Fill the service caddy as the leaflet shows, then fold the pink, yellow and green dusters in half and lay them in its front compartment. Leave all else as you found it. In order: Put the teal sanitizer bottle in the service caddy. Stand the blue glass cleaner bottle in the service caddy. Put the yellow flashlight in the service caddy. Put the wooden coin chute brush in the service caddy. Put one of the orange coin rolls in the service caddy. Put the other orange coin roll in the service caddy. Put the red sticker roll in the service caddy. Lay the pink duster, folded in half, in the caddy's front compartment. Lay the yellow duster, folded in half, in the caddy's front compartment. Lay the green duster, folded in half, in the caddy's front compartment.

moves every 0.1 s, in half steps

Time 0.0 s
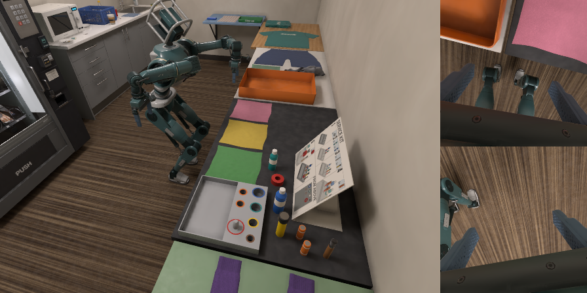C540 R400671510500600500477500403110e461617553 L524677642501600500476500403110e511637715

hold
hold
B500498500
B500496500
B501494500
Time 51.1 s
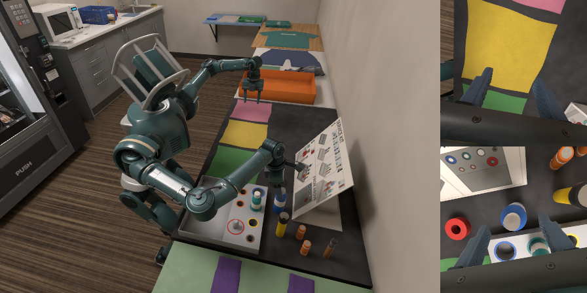C540 R556687401525597494477500403071e483650360 L541667544500600500597500477060e482635586

R512548497
R510546497
R507542498
R506534499
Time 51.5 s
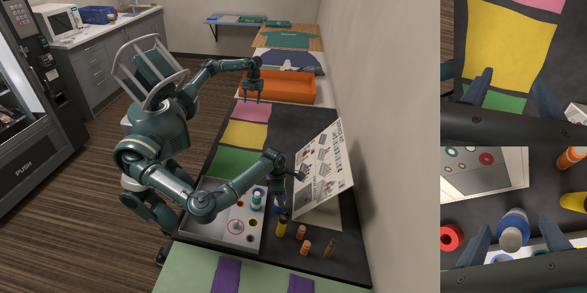C540 R558697400525597494477500403068e483655360 L541667544500600500597500477060e482635587

R503526500
R503518500
R501508498
R500502500
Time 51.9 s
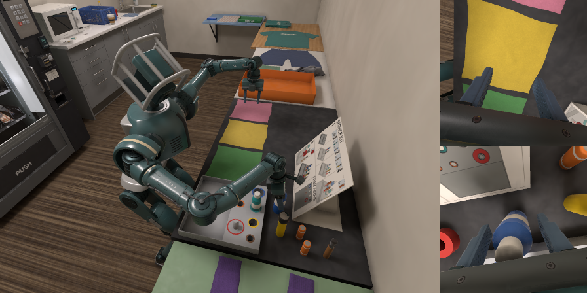C540 R559701400525597494477500403068e483657361 L541667544500600500597500477060e482635586

hold
hold
R500500500500502500494
hold
R500500500500500500494
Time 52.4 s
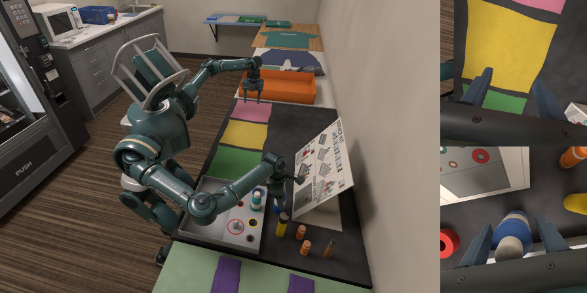C540 R559701400525597494476500403062e483657361 L541667544500600500597500477060e482635586

R500500500500498500494
R500500500500500500494
R500500500500500500494
R500500500500500500494
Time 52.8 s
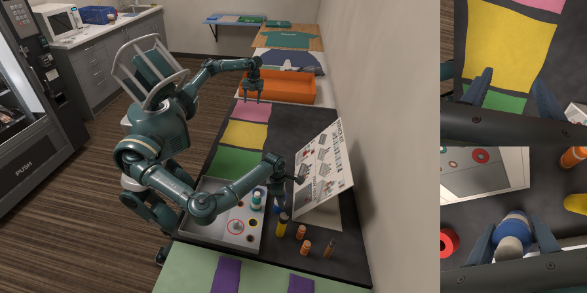C540 R559701400525597494476500403050e483657361 L541667544500600500597500477060e482635586

R500500500500500500494
R500500500500500500494
R500500500500500500494
hold
R500500500500500500494
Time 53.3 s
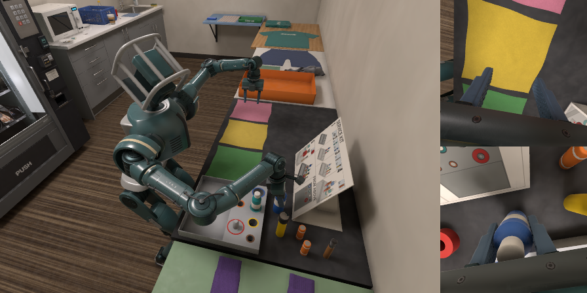C540 R559701400525597494476500403042e483657361 L541667544500600500597500477060e482635586

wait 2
R500492500
R500482500
R500470500
R500464500
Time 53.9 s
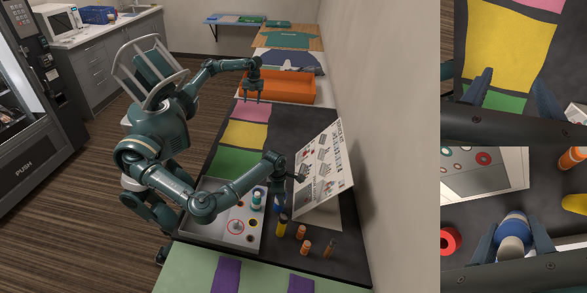C540 R559698400525597494476500403042e483655361 L541667544500600500597500477060e482635586

R500454500
R499448502
R496448505
R491452508
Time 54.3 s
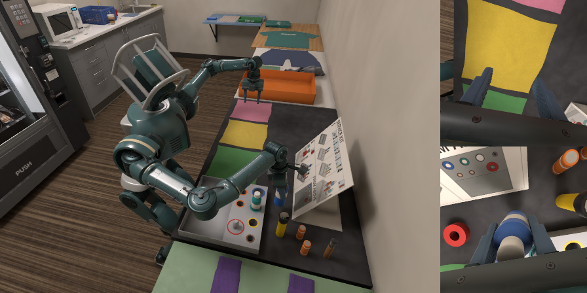C540 R558688401525597494476500403042e484650361 L541667544500600500597500477060e482635586

R480466520
R468482533
R461496538
R461502536
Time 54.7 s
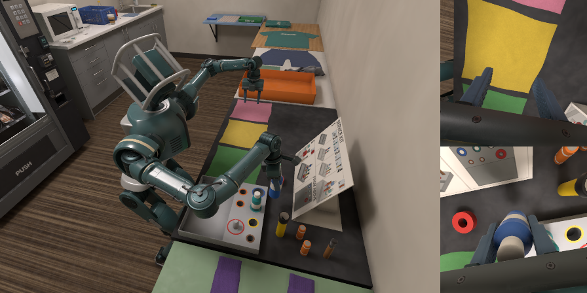C540 R552683407525597494476500403042e484648361 L541667544500600500597500477060e482635586

R461504536
R464504535
R469506532
R475510524
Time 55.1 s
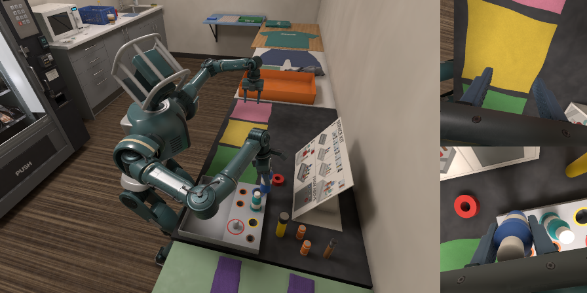C540 R544684414525596494476500403042e484649361 L541667544500600500597500477060e482635586

R485514514
R495514506
R499508502
R500502500
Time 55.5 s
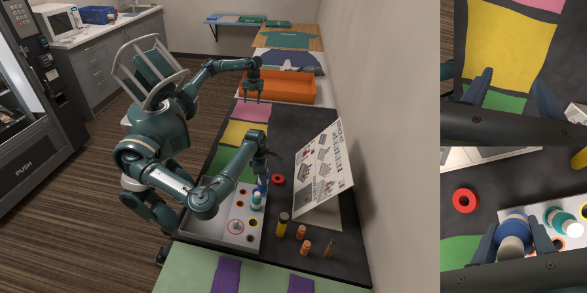C540 R542687416525597494476500403042e484650361 L541667544500600500597500477060e482635586

hold
hold
R494504501
R488508503
R486510502
